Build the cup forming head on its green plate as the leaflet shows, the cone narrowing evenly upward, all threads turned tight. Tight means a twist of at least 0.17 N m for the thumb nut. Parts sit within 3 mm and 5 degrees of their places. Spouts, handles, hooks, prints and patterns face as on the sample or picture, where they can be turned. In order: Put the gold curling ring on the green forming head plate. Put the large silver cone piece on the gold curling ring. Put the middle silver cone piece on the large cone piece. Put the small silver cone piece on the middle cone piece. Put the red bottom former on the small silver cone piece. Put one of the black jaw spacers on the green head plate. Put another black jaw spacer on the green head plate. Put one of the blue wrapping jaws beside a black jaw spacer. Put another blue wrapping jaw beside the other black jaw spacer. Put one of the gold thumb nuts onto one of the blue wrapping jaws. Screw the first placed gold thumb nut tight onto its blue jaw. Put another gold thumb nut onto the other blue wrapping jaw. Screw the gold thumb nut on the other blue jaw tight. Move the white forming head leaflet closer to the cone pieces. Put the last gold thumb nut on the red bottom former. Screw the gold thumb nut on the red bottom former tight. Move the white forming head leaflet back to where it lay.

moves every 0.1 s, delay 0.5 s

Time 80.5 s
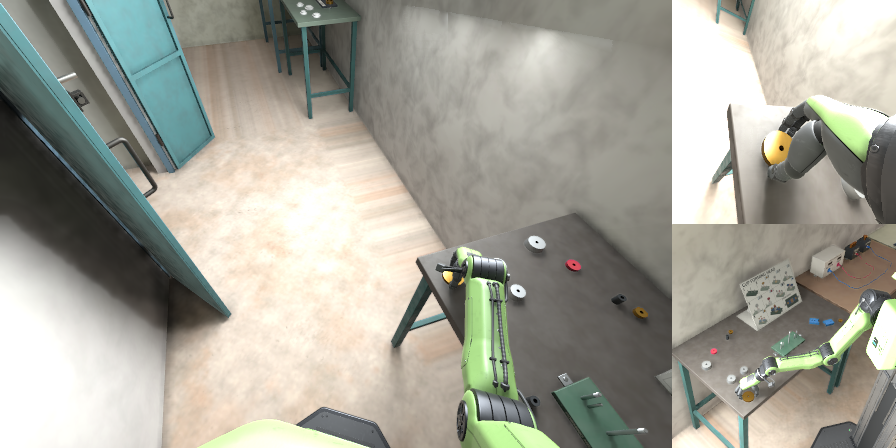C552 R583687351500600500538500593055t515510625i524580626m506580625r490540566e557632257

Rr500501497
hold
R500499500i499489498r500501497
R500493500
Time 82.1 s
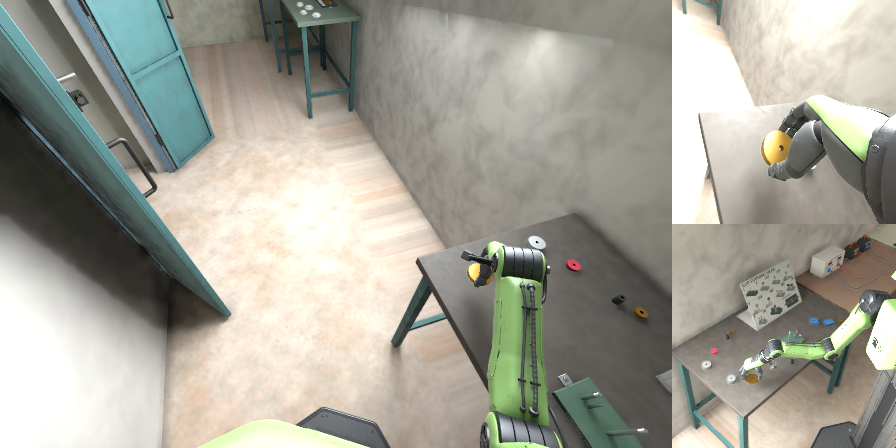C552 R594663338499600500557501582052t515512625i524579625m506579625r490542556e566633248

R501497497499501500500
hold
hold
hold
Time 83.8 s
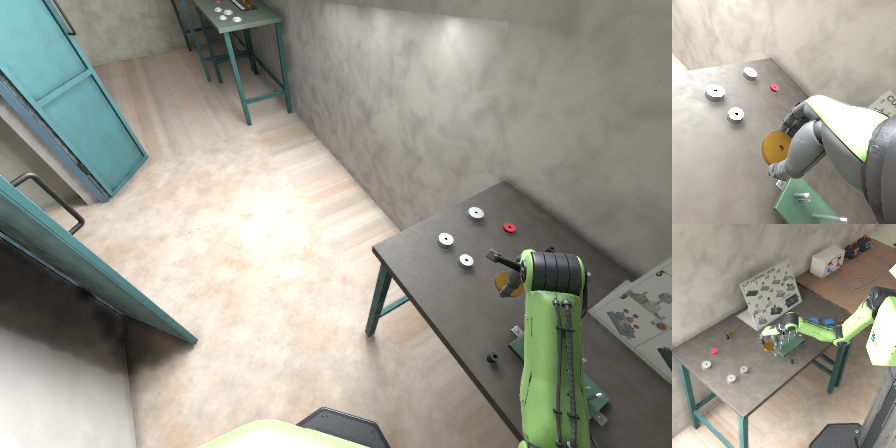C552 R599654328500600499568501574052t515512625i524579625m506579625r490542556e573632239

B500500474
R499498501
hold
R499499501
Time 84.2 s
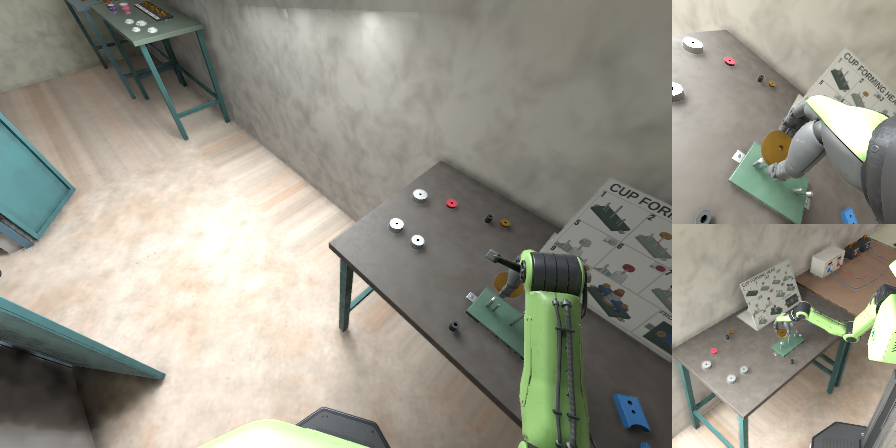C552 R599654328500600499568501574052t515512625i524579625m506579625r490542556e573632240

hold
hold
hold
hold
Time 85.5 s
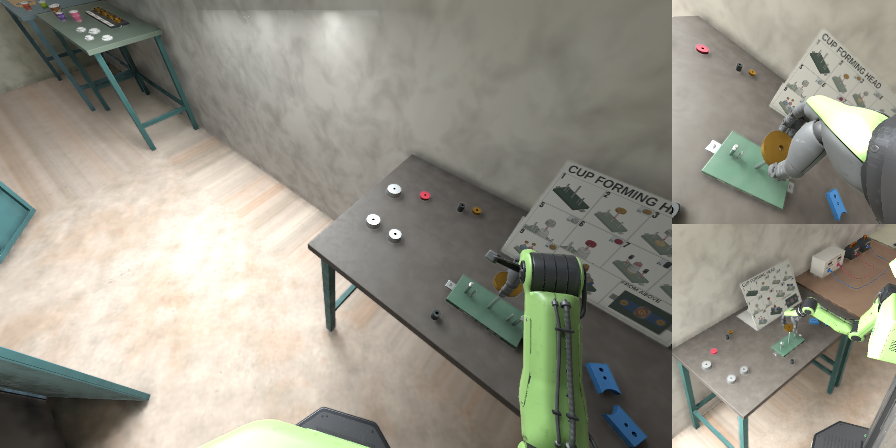C552 R599654328500600500567500574052t515512625i524579625m506579625r490542556e572632241

R502513495
R502510497
R501509498
R500508499501499500500t503522496r500501500
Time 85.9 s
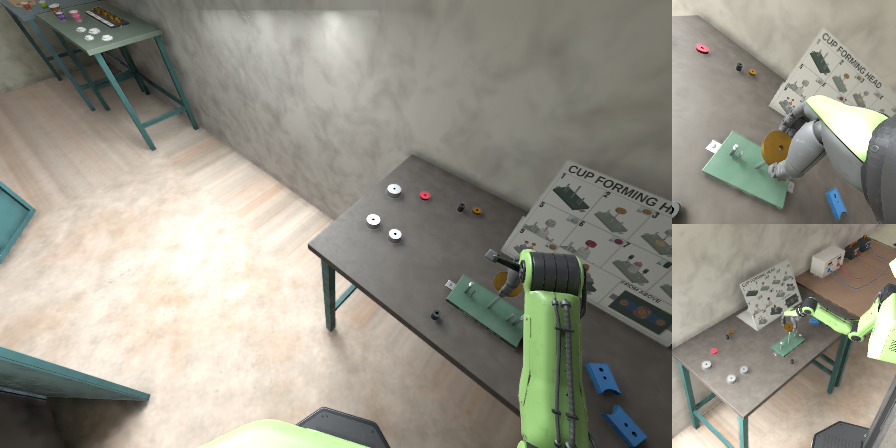C552 R599654328500600500567500574052t515512625i524579625m506579625r490542556e572632241

R499508500
R499510500500499500500
R500516500500498500500
R500523500500497500500
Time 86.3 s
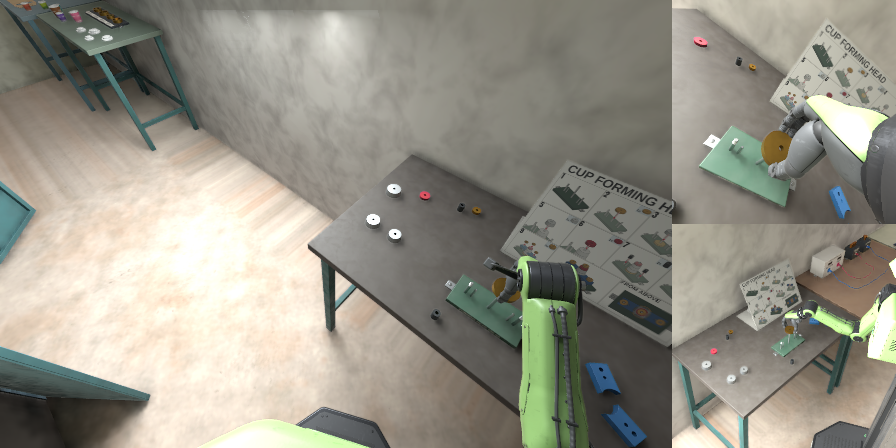C552 R600660326500600500567500574052t515512625i524579625m506579625r490542556e572633238

R499529500500497500500
R499531500500497500500
R499530500500497500500t501521497
R499527500500497500500
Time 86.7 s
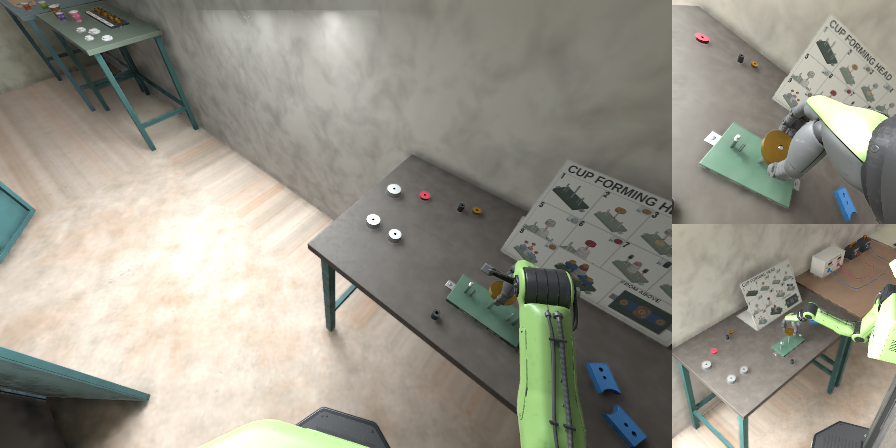C552 R600665327500600500566500575052t516512624i524579625m506579625r490543556e571634237

R499520500
R500513499501498500500
hold
R499501499500500500500
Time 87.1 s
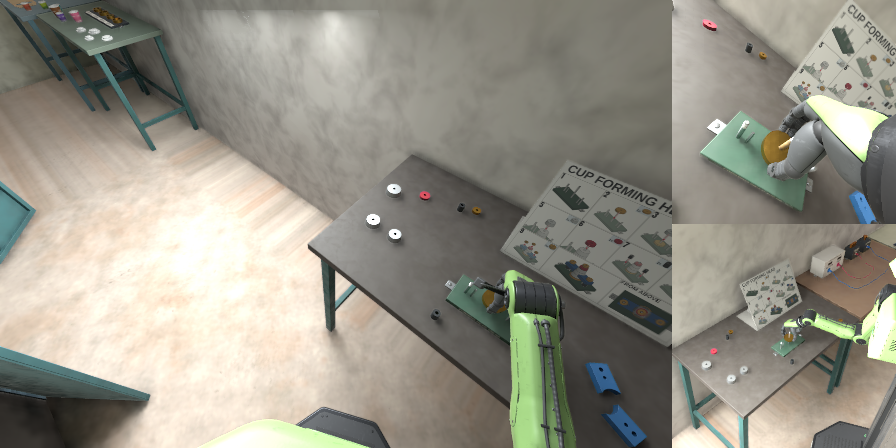C552 R600677326500600500563500578052t516512624i524579625m506579625r490543556e569635235

hold
hold
R500500500t500511499i499494499m500495499
Rt500501500i500500501m500500501
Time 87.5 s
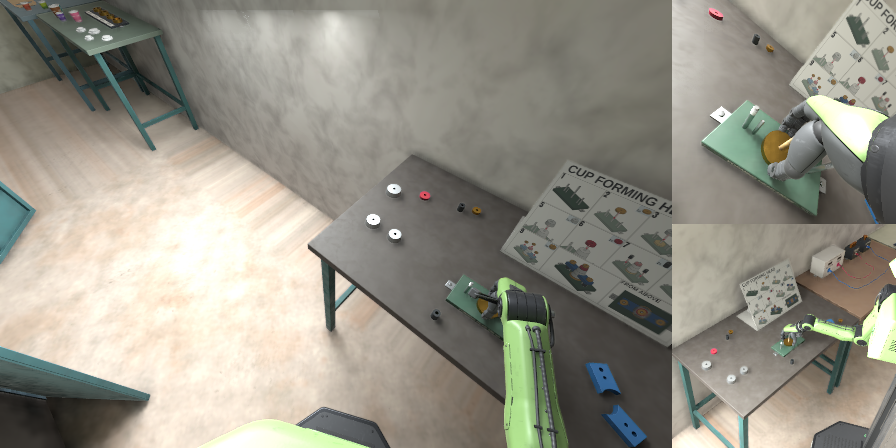C552 R600684326500600501561499580052t516512624i524579625m506579625r490543556e568635234

Rt500499500i500502500m500502500
Rt500498500i500503500m500503500
Rt500497500i500504500m500504500
Rt500493500i500508500m500509500r500499502
Rt499495500m500510500r500498506
Rt499498500m500508500r500497507
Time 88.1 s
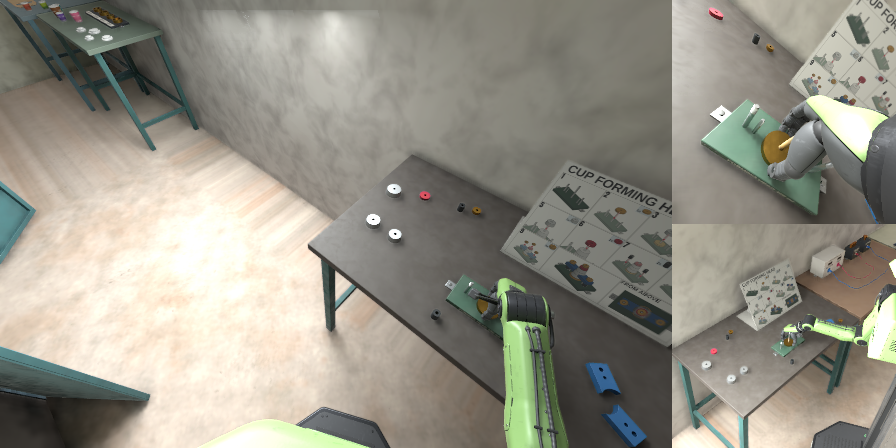C552 R600684326500600500561500579055t516510624i524580626m506580626r490543556e568635235

Rm500505500r500498506
Rr500499504
Rm500501500
hold
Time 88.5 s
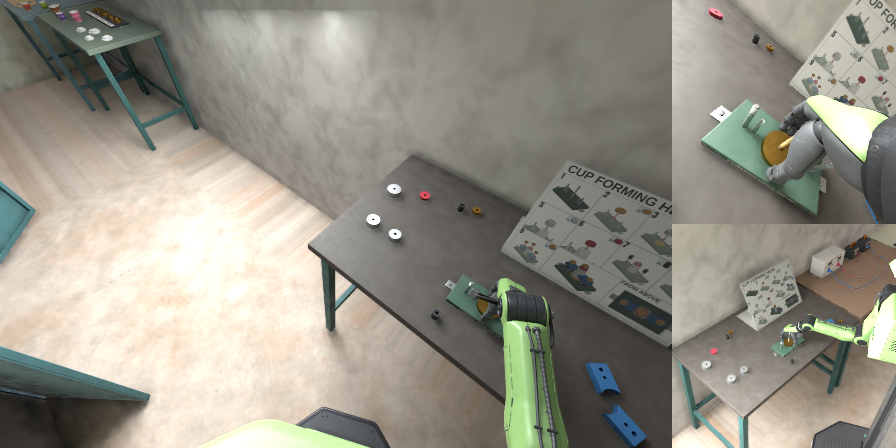C552 R600684326500600500561500579069t516504624i524588626m506588625r490542559e568635235

Rm500499500r500500501
Rm500498500
hold
R499497500m500497500
R499492500
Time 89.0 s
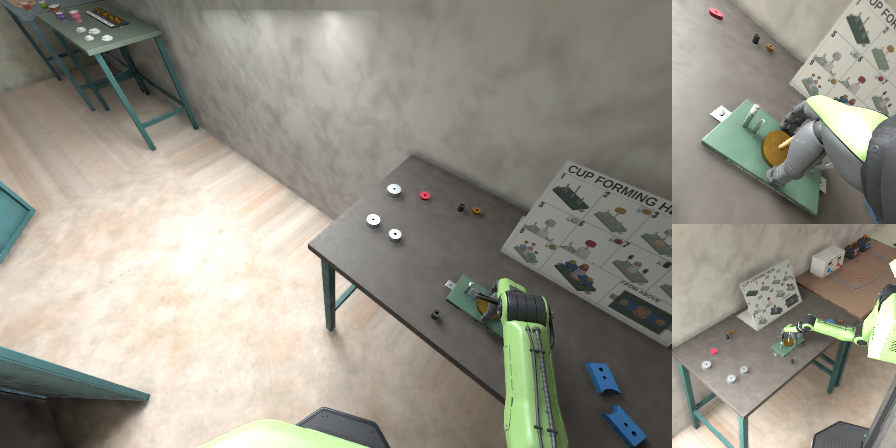C552 R600684326500600500561500579071t515504624i524589626m506592625r490540566e568635235

R500484500500501500500
R500477500500502500500
R500472501500503500500
R500471501500503500500
R500475500500503500500
R500481500
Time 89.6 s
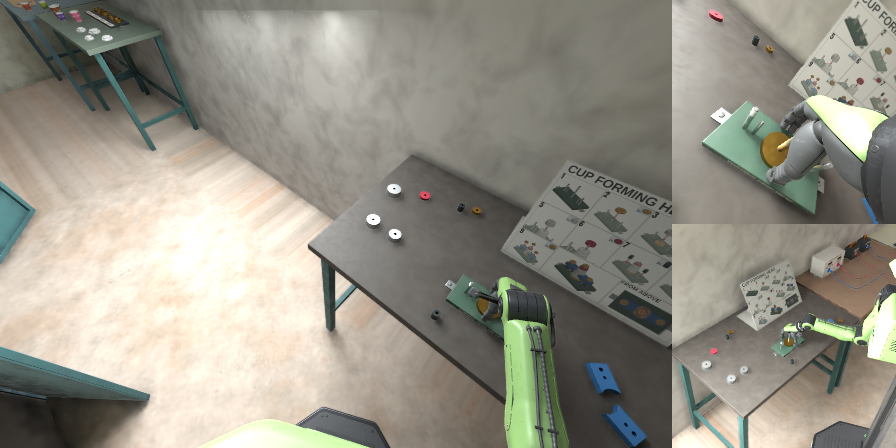C552 R600681326500600500561500579069t515504624i524589626m506589625r490540566e568635234

R500488500500501500500
hold
hold
hold
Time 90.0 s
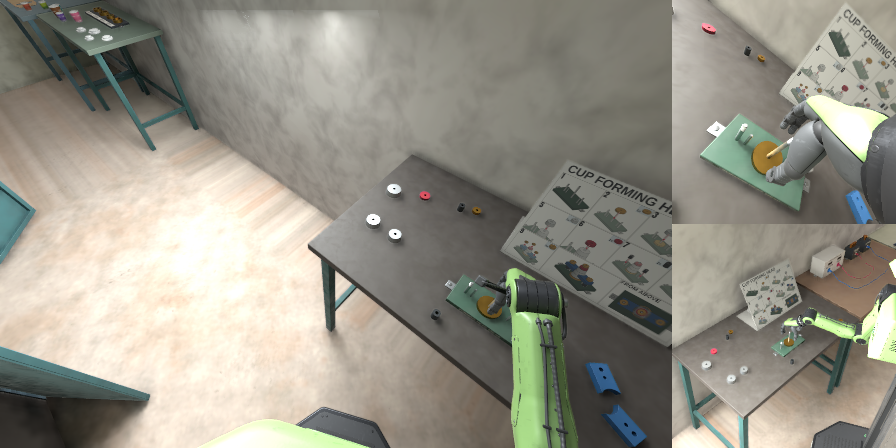C552 R600669326500600501565499576069t515504624i524589626m506589625r490540566e570634235

B503500503
B513500511
B527501524
R500501504 B541501538
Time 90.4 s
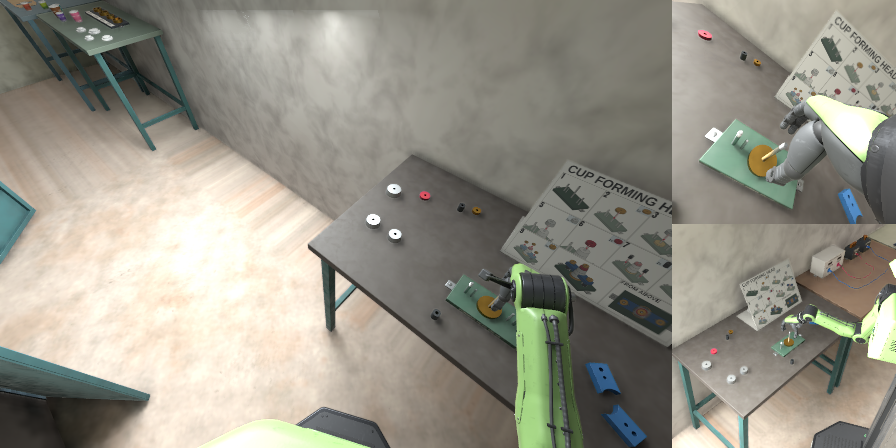C552 R600666326500600501565499576069t515504624i524589626m506589625r490540566e571634236

R500502506 B552502547
B560503554
B564503558
R499500500 B564503558
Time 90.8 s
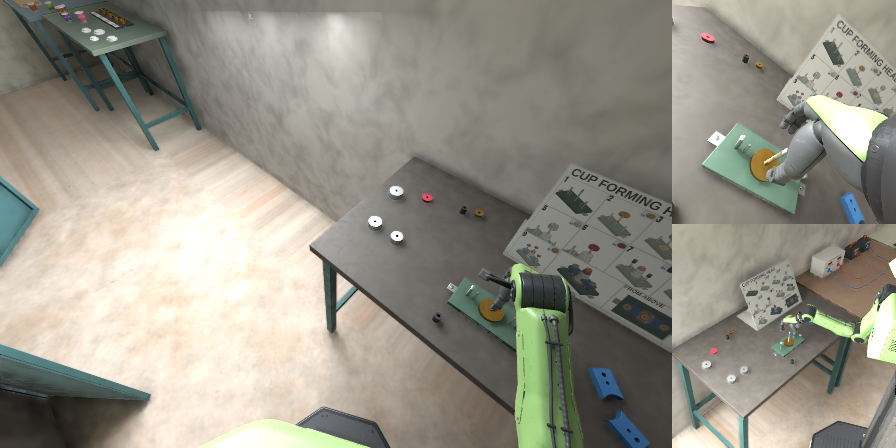C551 R600666327500600501565499576069t515504624i524589626m506589625r490540566e571634238

B560503554
B554503550
B544502539
B531501526
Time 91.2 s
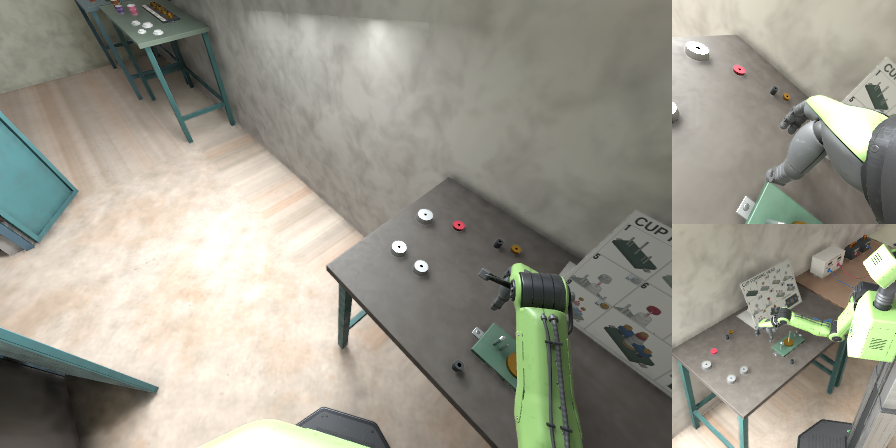C551 R599666327500600501565499576069t515504624i524589626m506589625r490540566e570634236

B516501513
R500498495
hold
hold
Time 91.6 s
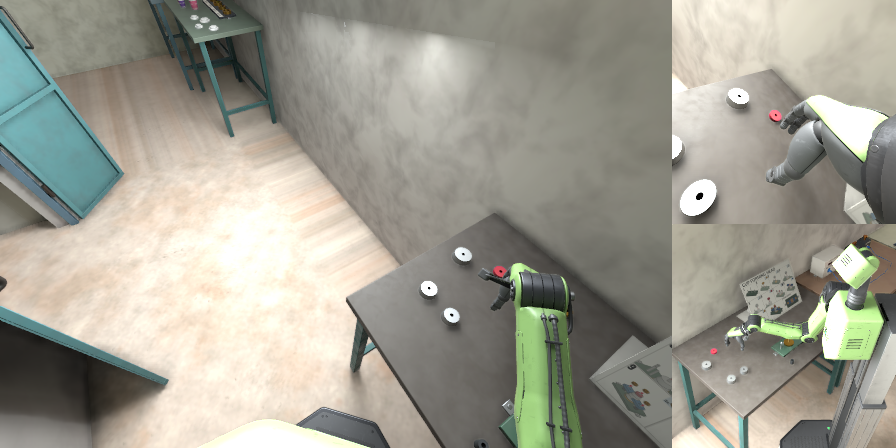C552 R599667326500600500565500576069t515504624i524589626m506589625r490540566e570634235

hold
hold
hold
hold
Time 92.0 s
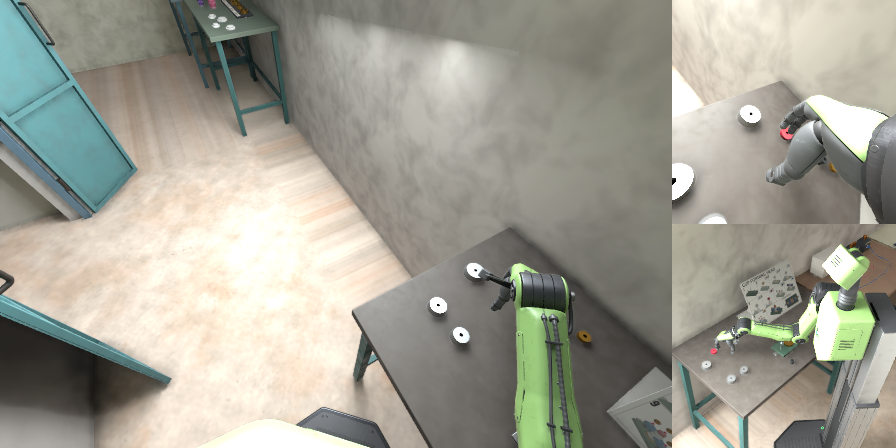C551 R600666326500600500565499576069t515504624i524589626m506589625r490540566e571634236

R500500500t500501500m500499500
R501502505500499500500t500502500
R502505512500498500500t500509500i499497500m500496500r500500499
R502509520500497500500t500502500i499500500m500499500r500501500
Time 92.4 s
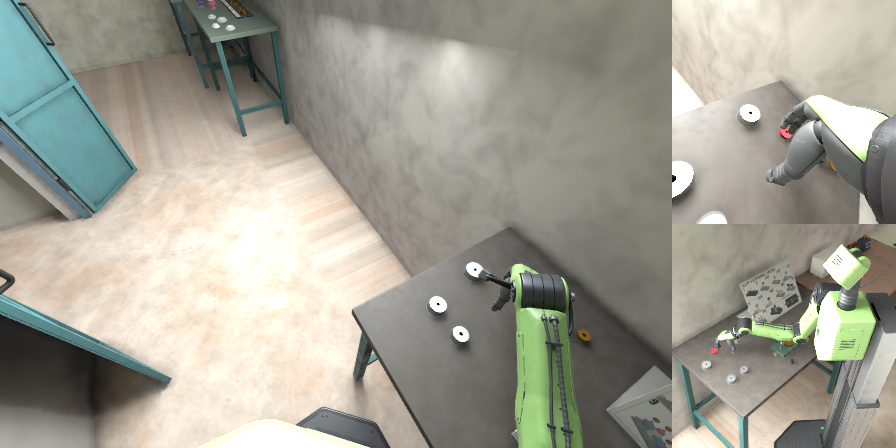C552 R600666326500600500565499576069t515504624i524589626m506589625r490540566e571634236

R502512527500496500500t500509500i499495500m500495500r500500499
R501514534500494500500t500498500i500499500m501500500r500500501
R500515538500493500500m500501500
R498513536500493500500m500502500
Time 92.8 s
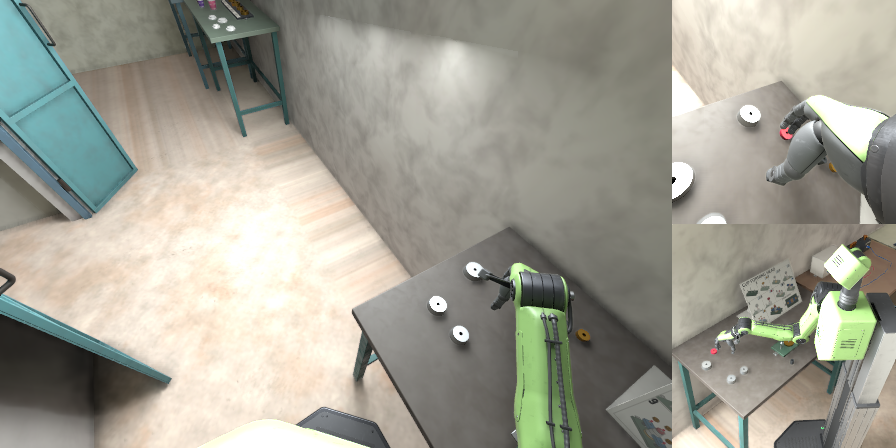C552 R600667329500600501564499577065t515507624i524588626m506587625r490540566e570634238

R496510530500494500500
R496507522500495500500
R497504515
R498502507501498500500
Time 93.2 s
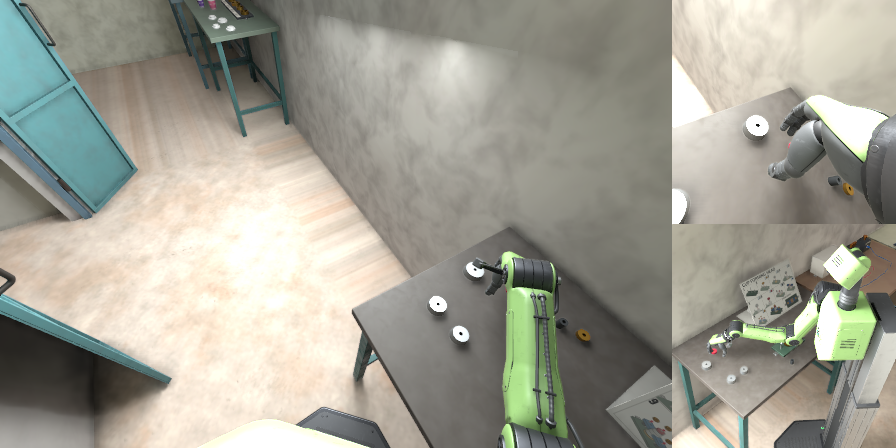C552 R601673342500600500558500581061t515510625i523586626m507585625r490540566e568632250

hold
R500500500500500500500
R500499500
hold
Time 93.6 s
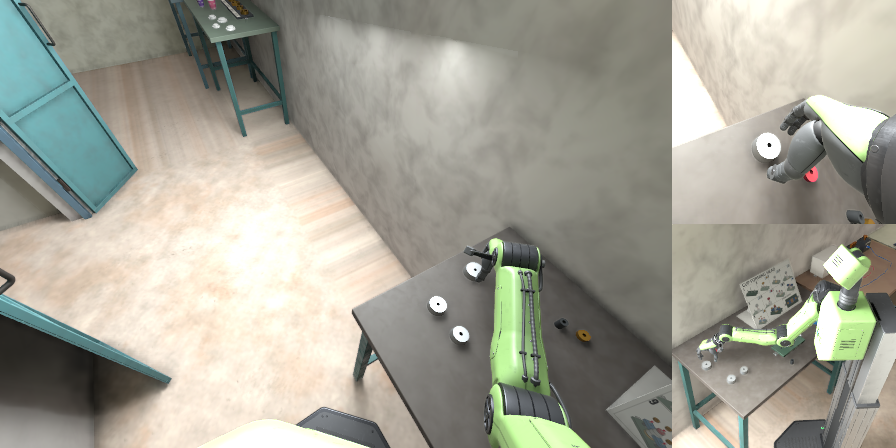C552 R599676352500600500552500585063t515508625i523586626m506586625r490540566e567628260

hold
R500505502500499500500
R500511503
R499517505500499500500
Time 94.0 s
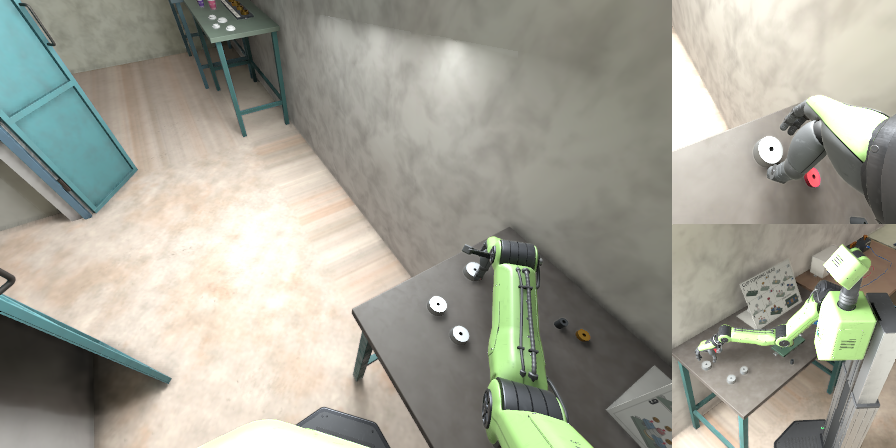C552 R599676352500600500552500585063t515508625i523586626m506586625r490540566e566628261

R499520504500498500500
R499519503
R500514501
R500507500
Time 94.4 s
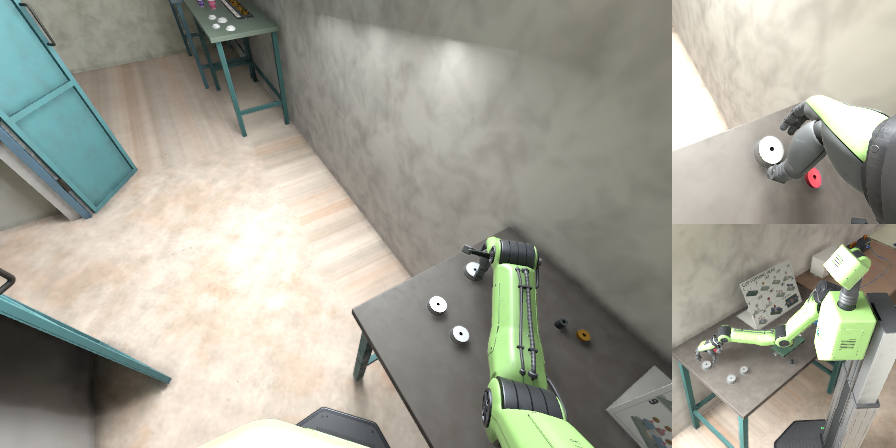C552 R599679353500600500551500586063t515508625i523586626m506586625r490540566e566628261

hold
hold
Rt500504500i500497500m500496500
Rt500505500i500496500m500495500
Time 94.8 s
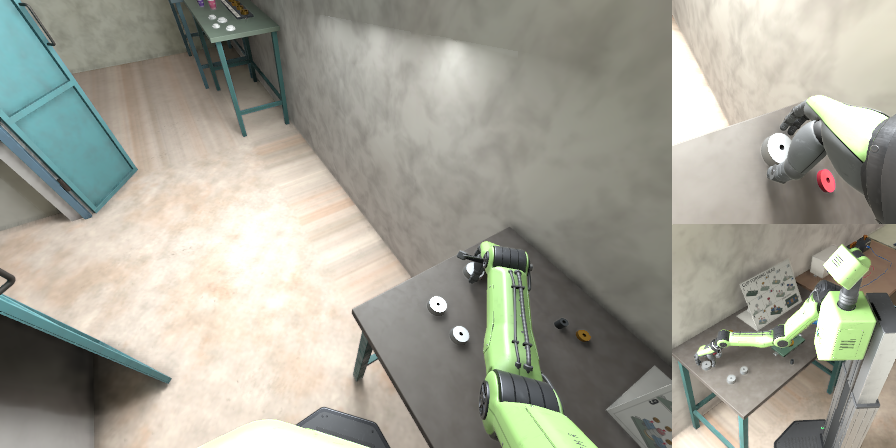C552 R599686354500600500550500587063t515508625i523586626m506586625r490540566e566627263

Rm500495500
Rt500504500i500496500m500495500
Rt500504500i500496500m500495500
Rt500504500i500495500m500495500
Rt500504500i500495500m500495500
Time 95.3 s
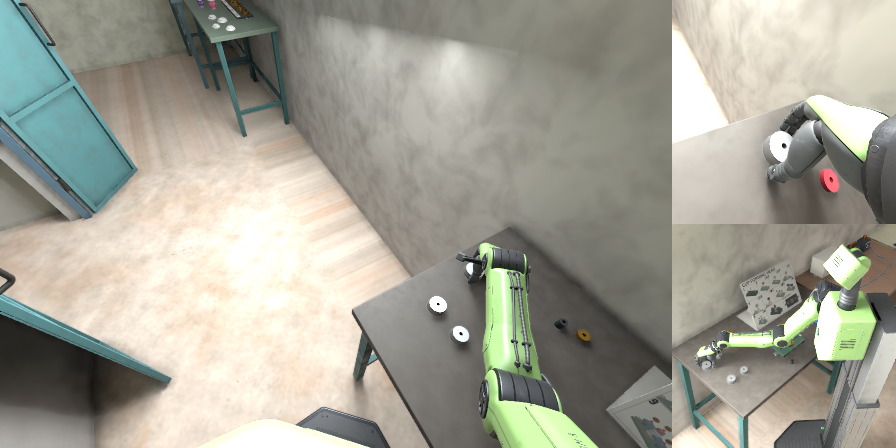C552 R599687354500600500550500587058t515511625i523584626m506583625r490540566e566627263

Rt500499500i500495500m500499500
Ri500494500
Rt500507499i500497499m500496499r500500499
Rt501517498i500495499m500492498r500500497
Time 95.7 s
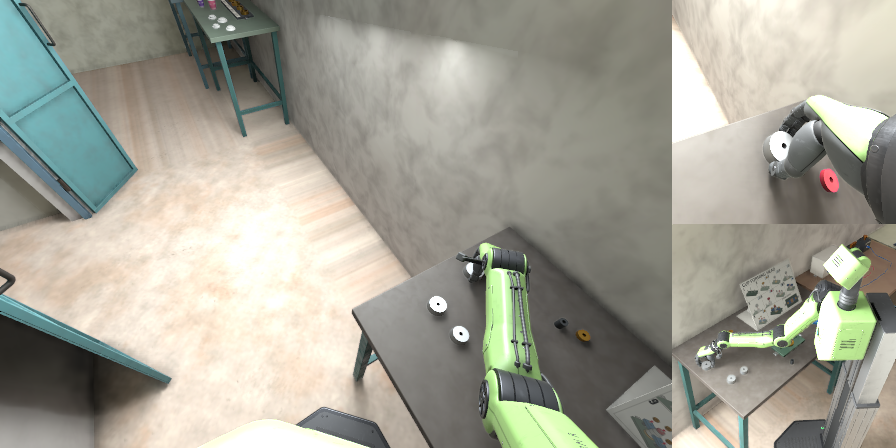C552 R599686354500600500550500587048t515515625i523579626m506577625r490540566e566627263

Rt501524495i499493498m500490497
R500500500t501521496i499491498r500500497
Rt501521496i499489498m500489497r500500497
Rr500500497
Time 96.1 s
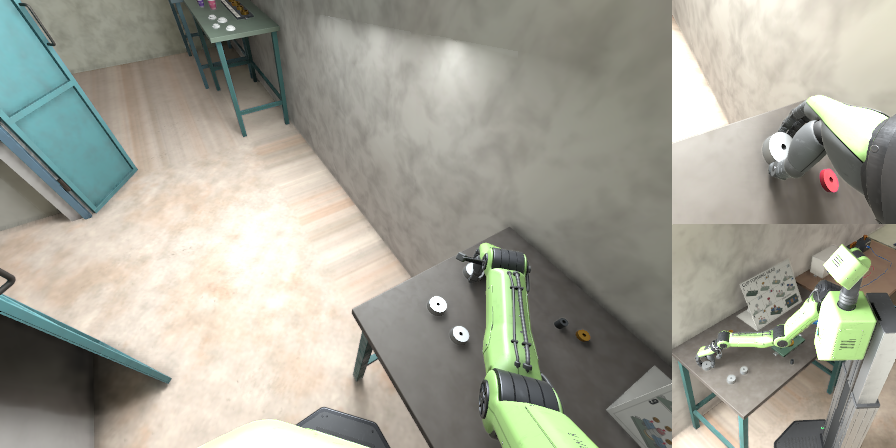C552 R599686354500600500550500587047t515514625i524575626m506576625r490540566e566627263

Rt502521496r500500497
hold
R500499500m499489497r500501497
R500493500
R500486500
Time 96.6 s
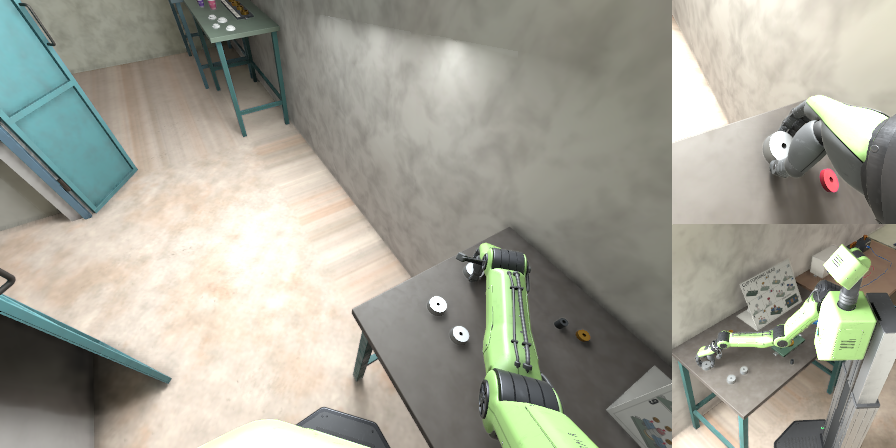C552 R599687354500600500550500587043t515517624i524576625m507575625r490540562e566627263

R500475500500501500500r500501498
R500466500500502500500
R499460499500502500500
R498458496500502500500
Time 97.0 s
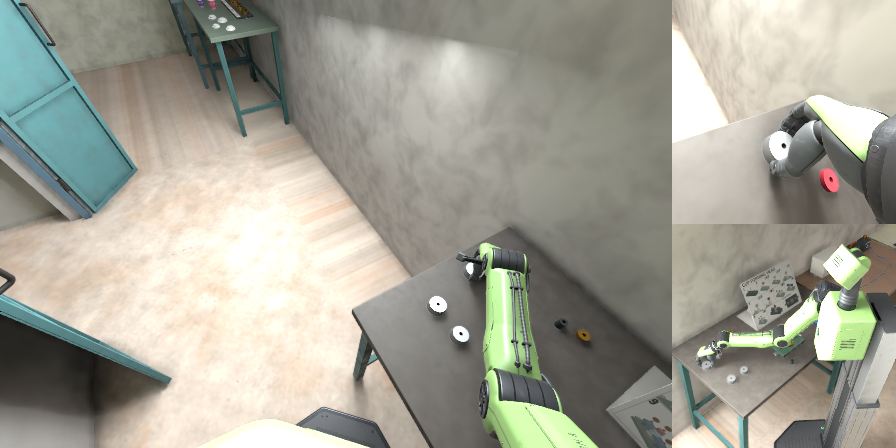C552 R599686354500600500550500587043t515517624i524575625m506575625r490541558e566627263

R496459488500503500500
R493463480500503500500
R491470475
R490476476500502500500
